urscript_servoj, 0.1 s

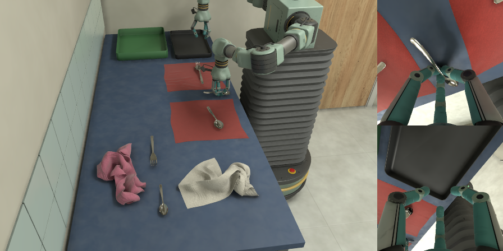R joints 93 57 -85 120 -124 117 25, 420 -271 119, 1 0 -100, -100 1 -1, 49, tips 0 -33 146, 28 16 146, -28 16 146. L joints 91 47 -103 122 -125 95 -44, 413 211 15, 0 0 -100, 0 -100 0, 0, tips 0 11 146, 6 -2 147, -7 -2 147. Torso joints 338. Base. Camera 747 1569 874, -11 -79 -61, -99 13 0
servoj([1.6295, 0.9903, -1.4884, 2.0960, -2.1668, 2.0405, 0.4324]) # right
rq_move(167) # right
set_thumb([0.000, -0.033, 0.146]) # right
set_index([0.028, 0.016, 0.146]) # right
set_middle([-0.028, 0.016, 0.146]) # right
servoj([1.5870, 0.8290, -1.8018, 2.1275, -2.1833, 1.6514, -0.7628]) # left
rq_move(254) # left
set_thumb([0.000, 0.011, 0.146]) # left
set_index([0.006, -0.002, 0.147]) # left
set_middle([-0.007, -0.002, 0.147]) # left
set_torso([0.338])
set_base([0.000, 0.000, 0.0000])

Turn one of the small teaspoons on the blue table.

rq_move(166) # right
set_index([0.028, 0.017, 0.146]) # right
set_middle([-0.028, 0.017, 0.146]) # right
servoj([1.5859, 0.8234, -1.8008, 2.1279, -2.1842, 1.6522, -0.7570]) # left
rq_move(255) # left
set_thumb([0.000, 0.001, 0.141]) # left
set_index([-0.008, 0.005, 0.138]) # left
set_middle([0.007, 0.004, 0.138]) # left
set_base([0.000, 0.000, -0.0004])
